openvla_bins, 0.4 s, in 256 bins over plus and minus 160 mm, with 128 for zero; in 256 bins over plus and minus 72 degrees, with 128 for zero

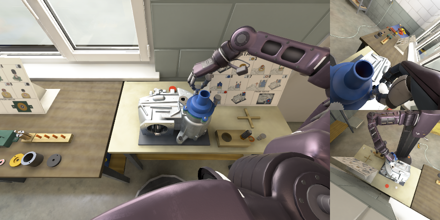R 130 -92 516, 0 55 83, -100 1 0, 17, tips 12 24 104, 20 54 105, 5 54 105, -9 36 47, -18 35 43. Base. Head -20 57. Camera 1348, 0 -55 -84

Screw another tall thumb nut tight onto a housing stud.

128 128 129 128 131 133 8 128 128 128 128 128 128 128 128 128 128 128 128 128 128 128 128 128 128 128 128
